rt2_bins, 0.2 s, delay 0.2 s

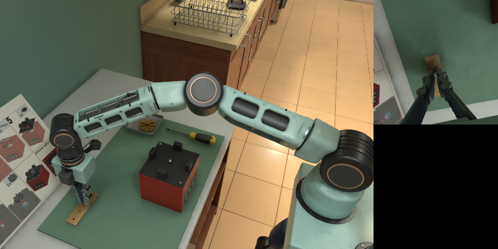R 681 162 43, 0 0 -100, -100 -6 0, 7. Base. Camera 223 575 855, 24 -70 -67, -93 -36 5

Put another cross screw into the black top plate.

0 107 115 153 128 128 207 255 128 128 128
